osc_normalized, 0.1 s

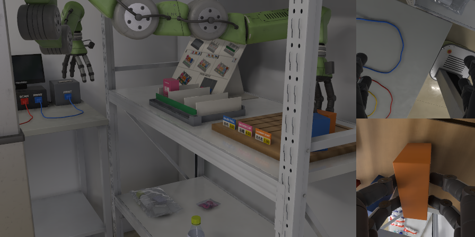R 636 -381 77, -12 -24 -96, 97 18 -17, 34, tips 18 -25 146, 18 25 146, -18 24 146, -18 -26 146. L 238 524 82, 0 0 -100, 32 -95 0, 126, tips 18 74 147, 18 -74 147, -18 -74 147, -18 74 147. Base. Camera -166 -1137 359, 45 85 -27, 89 -46 -1

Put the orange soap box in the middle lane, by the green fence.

[-0.007, 0.016, 0.056, 0.005, 0.014, -0.014, 0.70, 0.000, 0.000, 0.000, 0.000, 0.000, 0.000, 0.000, 0.000, 0.000, 0.000, 0.000, 0.000, 0.000, 0.000, 0.000, 0.000, 0.000, 0.000, -1.00, 0.000, 0.000, 0.000, 0.000, 0.000, 0.000, 0.000, 0.000, 0.000, 0.000, 0.000, 0.000, 0.000, 0.000, 0.000]
